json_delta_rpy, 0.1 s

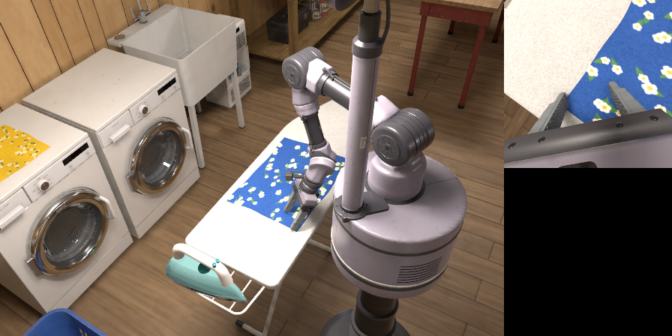R 261 233 897, 0 42 -91, 100 -1 0, 75. Camera -761 487 2137, 72 -10 -68, -21 -97 -8

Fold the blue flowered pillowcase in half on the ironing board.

{"arm": {"position": {"x": 1.3, "y": 0.1, "z": -0.6}, "grip": 0.46}}
